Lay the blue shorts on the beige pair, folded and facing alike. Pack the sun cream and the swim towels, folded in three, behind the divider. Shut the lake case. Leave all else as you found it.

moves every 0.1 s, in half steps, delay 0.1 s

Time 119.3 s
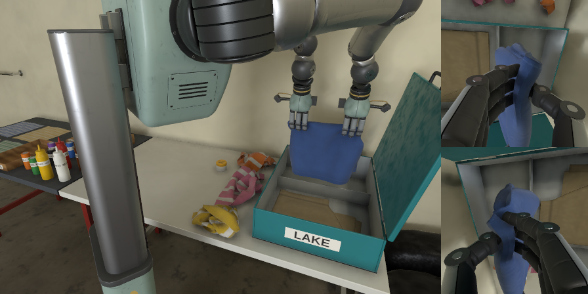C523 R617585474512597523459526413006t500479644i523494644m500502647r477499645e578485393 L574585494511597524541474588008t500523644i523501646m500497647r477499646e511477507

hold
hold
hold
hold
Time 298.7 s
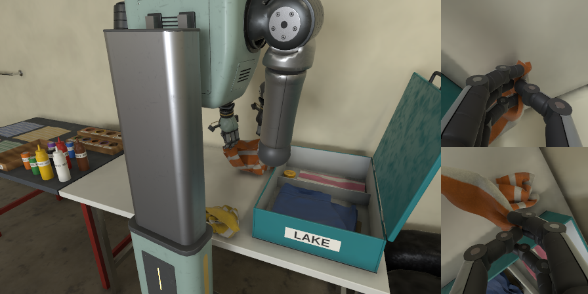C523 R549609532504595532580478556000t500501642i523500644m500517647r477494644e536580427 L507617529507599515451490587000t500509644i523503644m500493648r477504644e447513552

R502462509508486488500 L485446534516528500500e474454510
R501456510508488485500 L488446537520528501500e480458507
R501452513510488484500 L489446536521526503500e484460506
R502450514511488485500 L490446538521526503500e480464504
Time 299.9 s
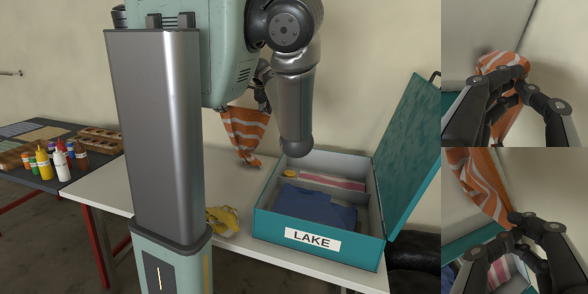C523 R549580542523581554549443566000t500502641i523500644m500517648r477494644e555575434 L501582556524585546508451587000t500509644i523503644m500492648r477504644e427489554

R507434523518492484500 L506430543530512501500
R508432525517494483500 L508428543533512501500e492464494
R507434526517494483500 L507428542533512501500e492466494
R508438525517494486500 L506430540530510501500e485480495
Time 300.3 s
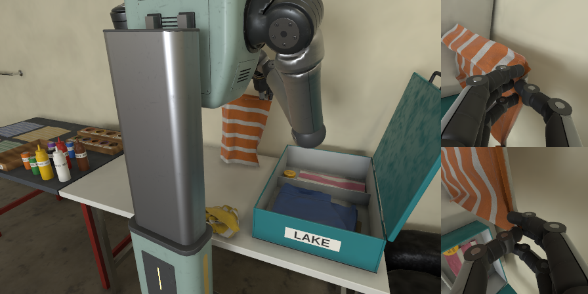C523 R551565548529571564537430561000t500502641i523500644m500517648r477494644e566570441 L503567566529574561518433572000t500509644i523503644m500492648r477503644e423482553

R507440523515496487500 L506436537527510500500e482486495
R503450519512496487500t500504498m500492497 L505446530523508502500
R502462511509496489500 L503458521517506501500
R503480503 L504476510510504499500
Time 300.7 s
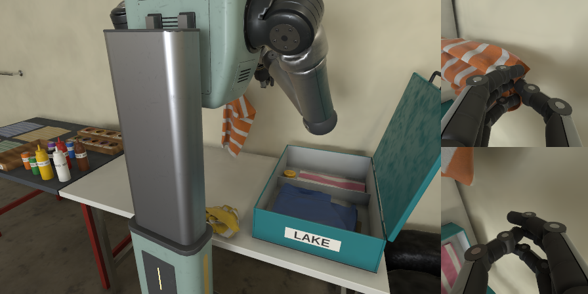C523 R552553553534560573527420553000t500503641i523500644m500515647r477494644e575562447 L504553575533561572524421556000t500509644i523503644m500492648r477503644e420478552

R502494499t500503498r500504500
hold
R500498497
Rt500501500i500501501m500493498r500503501
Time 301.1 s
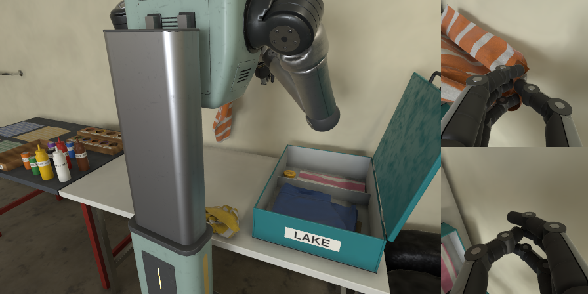C523 R552550554535558574524418552000t500503641i523500644m500515647r477496643e577560448 L504550577535557574525418552000t500509644i523503644m500492648r477503644e418478551

Rt500495503i500504502m500497499r500505502
Rt500494502m500498499 L500498494
Rt500495502 L502498493
Rt500498501i500502500m500497499r500502501
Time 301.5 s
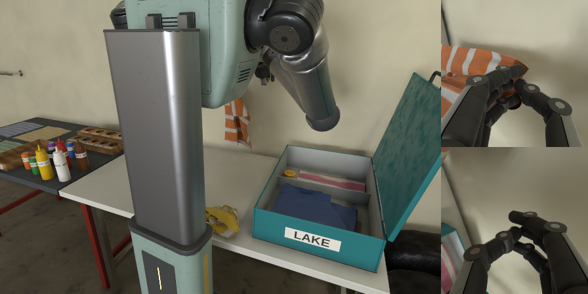C523 R552550554535558574524418552000t500500642i523503646m500515647r477500645e577560448 L504550577535558574524418552000t500508644i523503644m500492648r477503644e418478551

Rt500503499i500499499m500496499r500499500
Rt500508496i500496498m500494498r500496498
Rt500509495m500494498
Rt500505498i500499500m500496499r500498500
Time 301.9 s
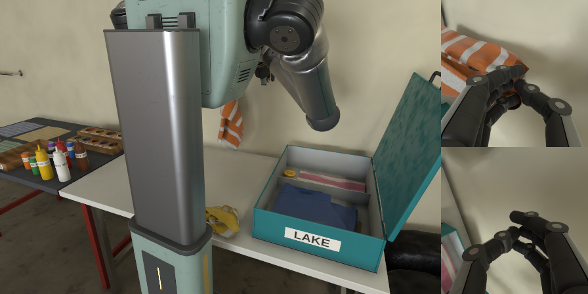C523 R552550554535558574524418552000t500499643i523503645m500513646r477501645e577560448 L504550577535557574525418552000t500508644i523503644m500492648r477503644e418477551

Rt500497502i500503502m500499500r500503502
Rr500504502
Ri500503501
Rt500500499i500501500m500497499r500501500
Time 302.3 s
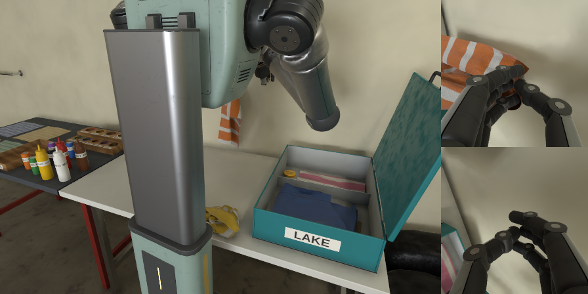C523 R552550554535558574524418552000t500499643i523503646m500514647r477501646e577560448 L504550577535558574525418552000t500508644i523503644m500492648r477503644e418477551

Rt500505497i500498498m500495498r500498498
Rt500509495i500496498m500493498r500495498
Rt500507497i500497499m500495498r500497499
Rt500499501i500502501m500498500r500502501
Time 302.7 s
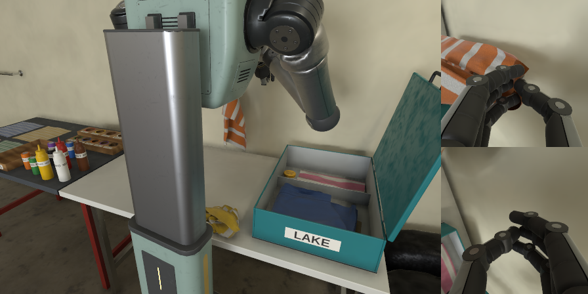C523 R552550554535558574524418552000t500500642i523502645m500513646r477500645e577560448 L504550577535558574524418552000t500508644i523503644m500492648r477503644e418477551

Rt500497502m500499500
Rt500497501m500498499
Rm500498499r500502501
Rt500503499i500499500m500496499r500499500
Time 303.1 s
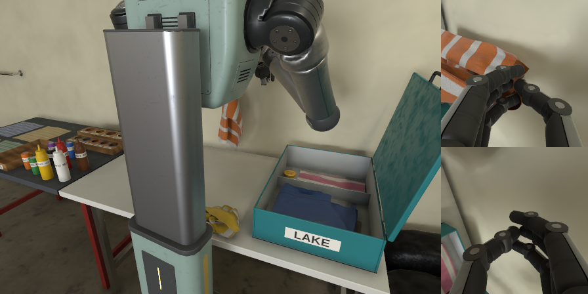C523 R552550554535558574524418552000t500498644i523503645m500514647r477501645e577560448 L504550577535557574524418552000t500508644i523503644m500492648r477503644e418477551

Rt500508496i500497499m500494498r500496499
Rt500509495i500496498r500496498
Rt500503498i500499499m500497498r500499499
Rt500497501i500503501m500499499r500503501
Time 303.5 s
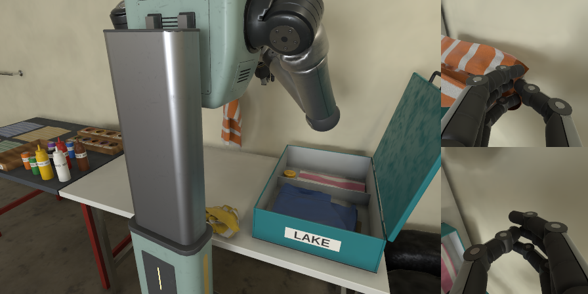C523 R552550554535558574524418552000t500500642i523501645m500513647r477499645e577560448 L504550577535557574524418552000t500508644i523503644m500492648r477503644e418477551

Rr500504502
hold
Rt500501499i500500501m500497499r500501500
Rt500506497i500497499m500495499r500497499
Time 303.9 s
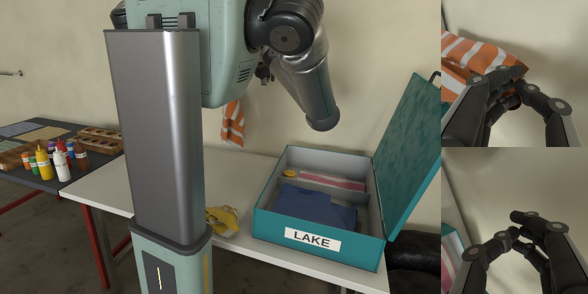C523 R552550554535558574524418552000t500498643i523504645m500514646r477502646e577560448 L504550577535557574524418552000t500508644i523503644m500492648r477503644e418477551

Rt500509496i500495498m500493498r500496498
Rt500505498i500498499m500496499r500498499
Rt500498502i500503501m500499500r500503501
Rt500497501
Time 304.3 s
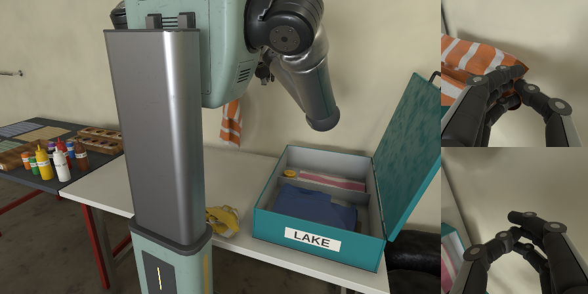C523 R552550554535558574524418552000t500500642i523501644m500514647r477499644e577560448 L504550577535557574524418552000t500508644i523503644m500492648r477503644e418477551

hold
Rt500499500m500498499r500501500
Rt500505498i500498499m500496498r500498499
Rt500509495i500495498m500493497r500495498
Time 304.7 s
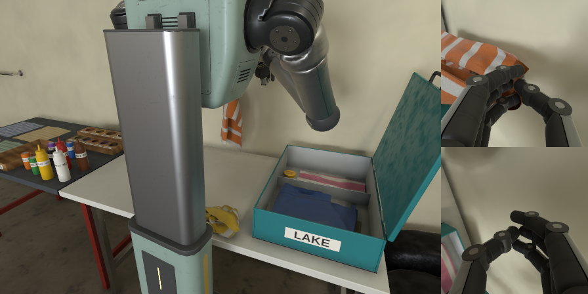C523 R552550554535558574524418552000t500498643i523504646m500514647r477502646e577560448 L504550577535557574524418552000t500508644i523503644m500492648r477503644e418477551

Rt500508496i500496498m500494498
Rt500500499i500501500m500498499r500501500
Rt500497502i500504502m500499500r500504502
Ri500504502r500504502
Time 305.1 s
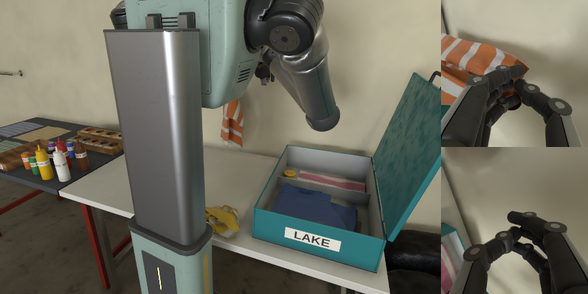C523 R552550554535558574524418552000t500500642i523501644m500514646r477499644e577560448 L504550577535557574524418552000t500508644i523503644m500492648r477503644e418477551

hold
Rt500502499i500499500m500497499r500499500
Rt500507496i500496498m500495498r500496498
Rt500509495i500495498m500494498r500495498
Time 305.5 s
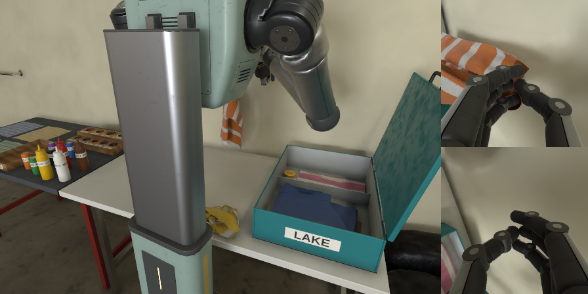C523 R552550554535558574524418552000t500498644i523504646m500513647r477502646e577560448 L504550577535557574524418552000t500508644i523503644m500492648r477503644e418477551

Ri500497498m500494498r500497498
Rt500501500i500502501m500498499r500502501
Rt500497502i500504502m500499500r500504502
hold
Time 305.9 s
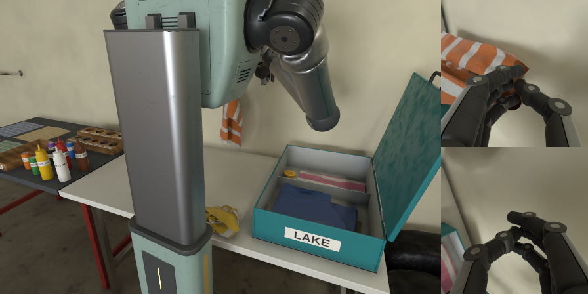C523 R552550554535558574524418552000t500500642i523501644m500514647r477498644e577560448 L504550577535557574524418552000t500508644i523503644m500492648r477503644e418477551

Rt500498501
Rt500502499i500500499m500496499r500500499
Rt500506496i500497498m500494497r500497498
Rt500509495i500496498m500493497r500496498
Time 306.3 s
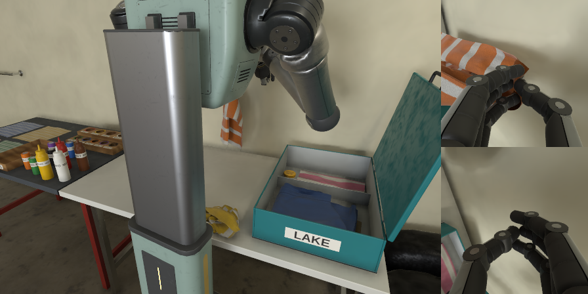C523 R552550554535558574524418552000t500498644i523504646m500514647r477502646e577560448 L504550577535557574524418552000t500508644i523503644m500492648r477503644e418477551

Rt500504498i500499500m500496499r500499500
Rt500498501i500503502m500499500r500503502
hold
hold
Ri500501500m500498499r500501500
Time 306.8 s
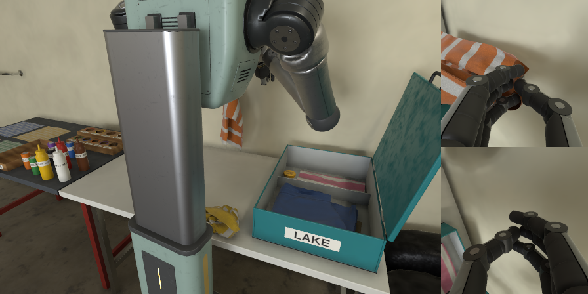C523 R552550554535558574524418552000t500499643i523503646m500514647r477501646e577560448 L504550577535557574524418552000t500508644i523503644m500492648r477503644e418477551

Rt500504498i500498499m500496499r500498499
Rt500509495i500495497m500493497r500495497
hold
Rt500504498i500499499m500496498r500499499
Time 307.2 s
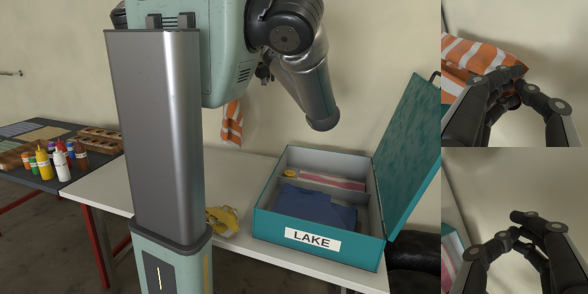C523 R552550554535558574524418552000t500500643i523503645m500513647r477500645e577560448 L504550577535557574524418552000t500508644i523503644m500492648r477503644e418477551

Rt500497502i500504502m500499500r500504502
hold
hold
Rt500499500m500498499
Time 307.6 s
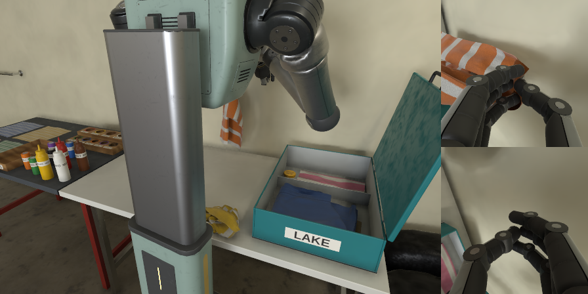C523 R552550554535558574524418552000t500498643i523504646m500514647r477502646e577560448 L504550577535557574524418552000t500508644i523503644m500492648r477503644e418477551

Rt500504497i500498499m500495498r500498499
Rt500509495i500495498m500493497r500495498
Rt500508496i500496498m500494498r500496498
Rt500501500i500501500m500498499r500501500
Rt500497502i500504502m500499500r500504502
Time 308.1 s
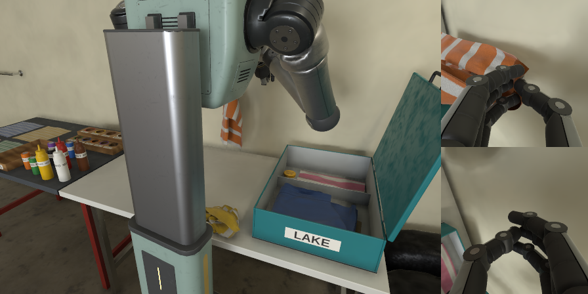C523 R552550554535558574524418552000t500501642i523501644m500514646r477498644e577560448 L504550577535557574524418552000t500508644i523503644m500492648r477503644e418477551

hold
Rt500498501i500502501r500502501
Rt500502499i500499500m500496499r500499500
Rt500507496i500496498m500494498r500496498
Rt500509495i500495498m500493498r500495498
Rt500505497i500498499m500495498r500498499
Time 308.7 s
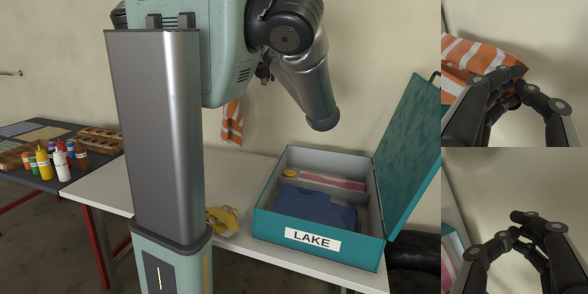C523 R552550554535558574524418552000t500499643i523503646m500513647r477501646e577560448 L504550577535557574524418552000t500508644i523503644m500492648r477503644e418477551

Rt500498501i500503501m500498499r500503501
Rt500497501m500498499
Rm500498499
R499506493t500496501i500504501m500501499r500504501
R495522488t500482503i500517503m500511501r500518503
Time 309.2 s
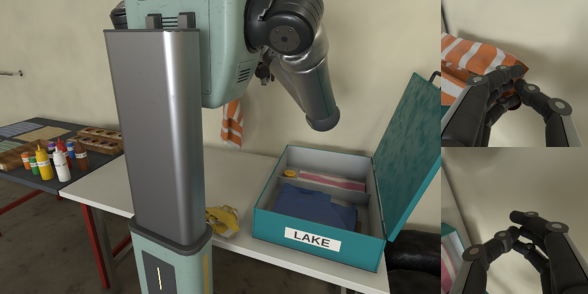C523 R552550554535558574524418552000t500498643i523504645m500514647r477501645e577560448 L504550577535557574524418552000t500508644i523503644m500492648r477503644e418477551

R490538482t500467503i500531502m500519501r500527502
R487552476503500500500t500465501i500534500m500523501r500530501
R486564472m500519500
R485566473t500482498i500514498m500514499r500518498
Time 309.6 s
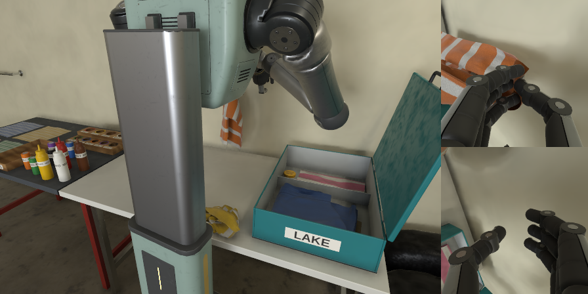C523 R550559551535557574524418552038t500473647i523529648m500529647r477525648e584557445 L504550577535557574524418552000t500508644i523503644m500492648r477503644e418478551

R482564476500498503500i500506499r500511499
R483556480499498511500
R485542486499500520500
R486532491501500528500
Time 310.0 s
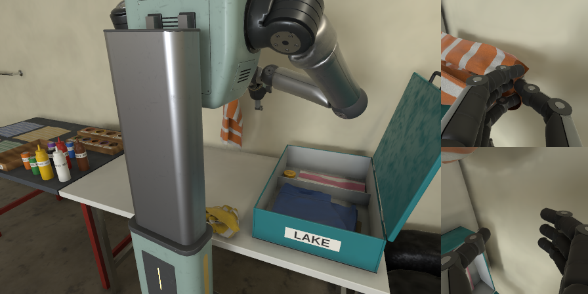C523 R547572547533558575527418551068t500457645i523542646m500543647r477541647e594549444 L504550577535557574524418552000t500508644i523503644m500492648r477503644e418477551

R489522494503498534500r500501500e476548452
R492520494502498536500e464556447
R492520494502500536500e455556449
R490520495503500534500e454550453
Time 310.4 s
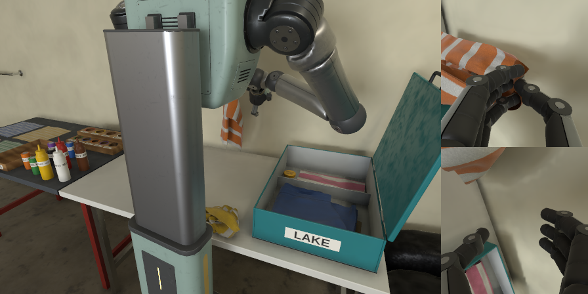C523 R544579546518563575545427551070t500456645i523543646m500543647r477542647e588559434 L504550577535557574525418552000t500508644i523503644m500492648r477503644e418477551

R490520498503500534500e459540462
R490520498503498534500
R490522495503498534500
R490522495502500536500
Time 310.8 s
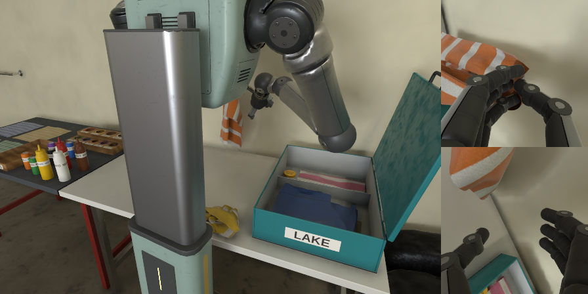C523 R541583545500564577563441550070t500456645i523543646m500543647r477543647e579569424 L504550577535557574524418552000t500508644i523503644m500492648r477503644e418477551

R489520496502500536500
R487520498503500534500
R486520496503498534500
R489520496502498536500
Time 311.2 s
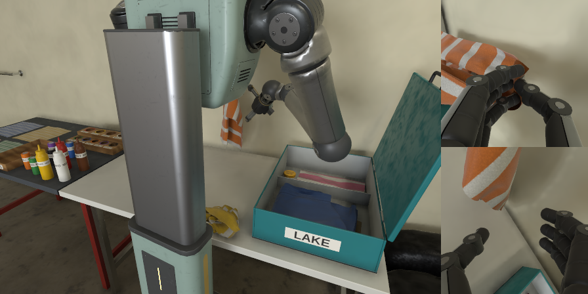C523 R538588545483561578576459549070t500456645i523543646m500543647r477543647e574573419 L504550577535558574525418552000t500508644i523503644m500492648r477503644e418477551

R489522496502500536500
R489522496502500533500
R487520498502498533500
R487518498502500533500
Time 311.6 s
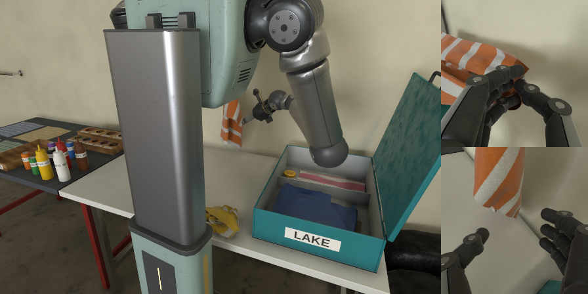C523 R535593545467553578584479549070t500456645i523543646m500543647r477543647e571575415 L504550577535558574525418552000t500508644i523503644m500492648r477503644e418477551

R490516498502500527500
R492514497501500523500
R495510497502500517500
R497504497
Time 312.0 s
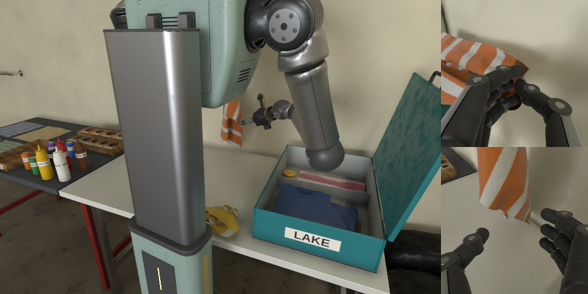C523 R533597545456544578587497550070t500456645i523543646m500543647r477543647e567576413 L504550577535558574525418552000t500508644i523503644m500492648r477503644e418477551

hold
hold
R495490494t500502500i500498500m500499500r500499500
R489480494t500505500i500495500m500495500r500495500
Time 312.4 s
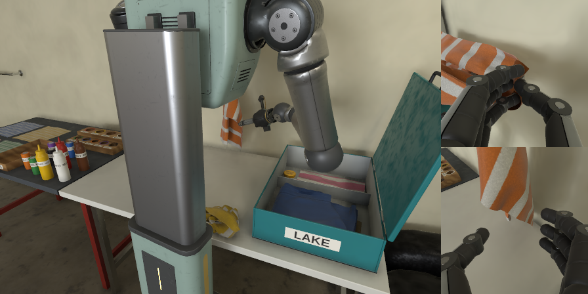C523 R533597545455542579587500550070t500456645i523543646m500543647r477543647e567576413 L504550577535557574525418552000t500508644i523503644m500492648r477503644e418477551

R485472492
R482468489t500505500i500495500m500495500r500495500
R479466489t500505500i500495500m500495500r500495500
R481468490500502503500t500501500i500500501m500499500r500499500
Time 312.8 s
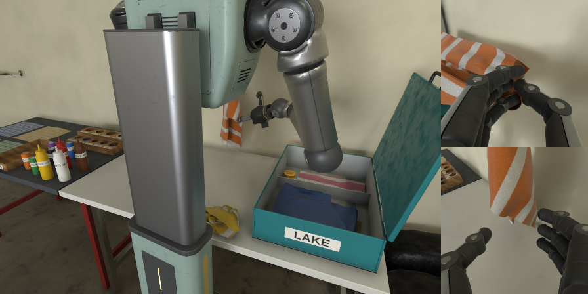C523 R530592544455542579587500550062t500460645i523538646m500539647r477538647e566577412 L504550577535557574525418552000t500508644i523503644m500492648r477503644e418477551

R482476495502510511500t500504500i500498500m500498500r500498500
R486490496503518519500t500501500r500498500
R486496499503522521500t500502500
R486496499503522521500t500507499i500496499m500496499r500496499e454512474
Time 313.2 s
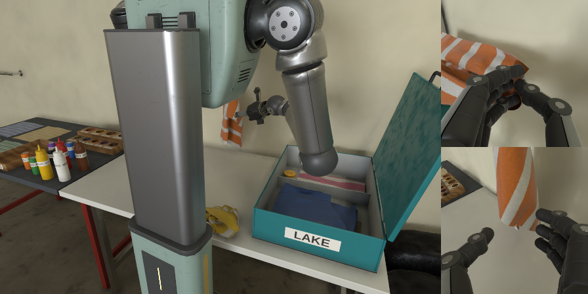C523 R526587543458538582590507543056t500463645i523536647m500536647r477536647e561579409 L505550577535558574525418552000t500508644i523503644m500492648r477503644e418477551

R487496498504520520500t500501500i500500501m500499500r500499500
R489498499503518519500t500505500i500498500m500497500r500497500
R490498501503516516500t500498500i500500501m500500501r500501500
R492498499502512511500
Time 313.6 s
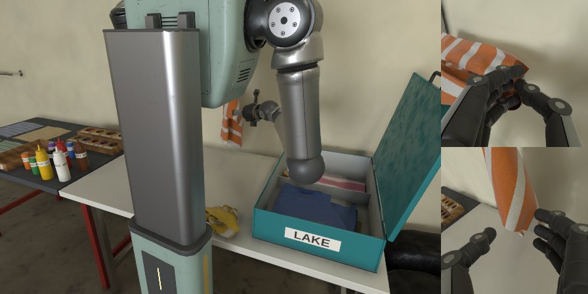C523 R523587543465530589593520530051t500466644i523534647m500534646r477533647e551581404 L504550577535557574524418552000t500508644i523503644m500492648r477503644e418477551

R495498497501506507500t500498500
R499498496501502502500
hold
hold
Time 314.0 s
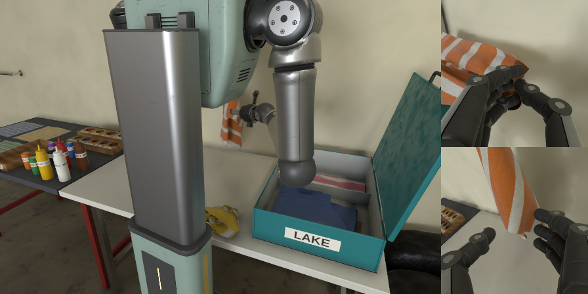C523 R522586543469528591594525525052t500465644i523534647m500534647r477534646e546581402 L504550577535557574524418552000t500508644i523503644m500492648r477503644e418477551

R500500506
R496504514
R492506521
R490506525
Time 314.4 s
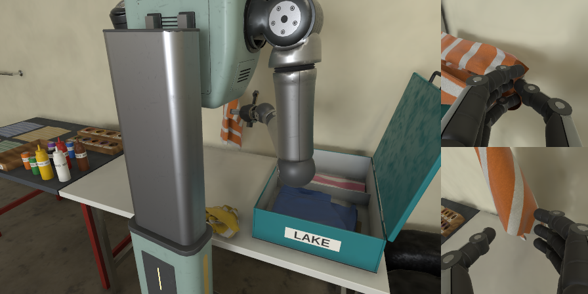C523 R522587545469527591594525525052t500465644i523534647m500534647r477534646e546582404 L504550577535557574525418552000t500508644i523503644m500492648r477503644e418478551

R490506525
R490506525
R491506524
R493506522
